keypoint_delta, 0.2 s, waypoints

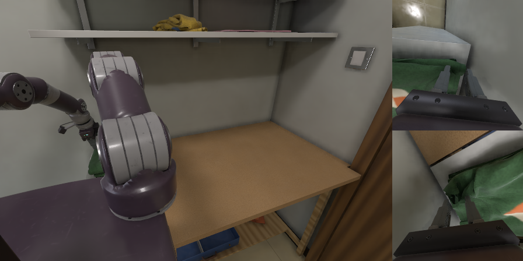R -369 456 779, -14 95 27, 13 28 -95, 36. L -484 455 751, -2 95 32, -30 -31 90, 36. Base. Camera 1322, 0 46 89, 100 0 0

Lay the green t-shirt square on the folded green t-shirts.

R501501503499497505497500505 L498501501500498505501500506 B500500500
